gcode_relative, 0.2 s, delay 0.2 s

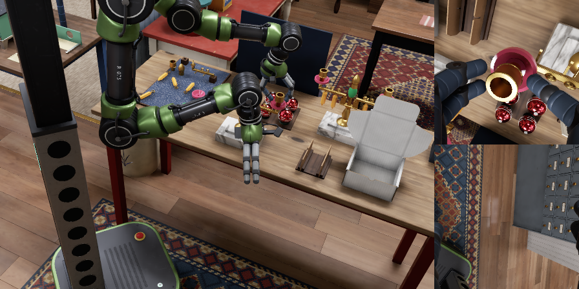R 343 -413 309, -17 -61 -77, -51 -62 60, 126, tips 0 -75 146, 12 74 147, -12 74 147. L 645 -46 246, 23 -17 -96, -76 58 -29, 40, tips 0 29 145, 12 -28 147, -12 -28 147. Base. Camera -175 -1187 1221, 34 67 -66, 91 -42 5

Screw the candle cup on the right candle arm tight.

T2 G91 G1 X-0.1 Y-1.9 Z0.4 A0.0 B0.0 C25.9 S39.7
